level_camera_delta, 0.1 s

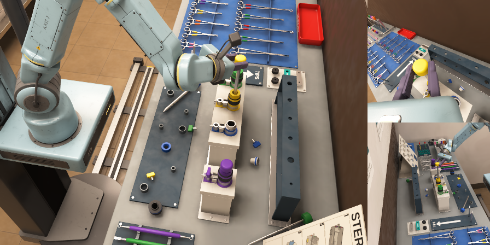R 150 620 702, 80 32 51, 54 -2 -84, 28. Base. Camera 917, 0 77 63, 100 0 0

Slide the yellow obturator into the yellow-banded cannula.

R500544500500500500472 B500500500
